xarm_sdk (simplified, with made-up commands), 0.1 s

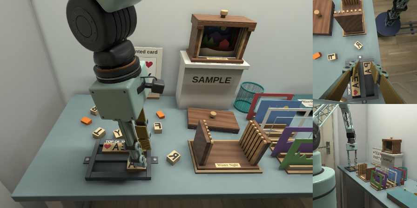R 626 -505 71, -19 3 -98, 24 97 -2, 47. Camera 618 -188 471, -6 -80 -60, -100 4 5
arm.set_servo_cartesian([626.1, -505.2, 70.7, -179.0, -11.2, 165.8])
arm.set_gripper_position(228)

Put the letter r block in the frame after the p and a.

arm.set_servo_cartesian([574.1, -518.6, 70.7, -179.5, -4.7, 146.8])
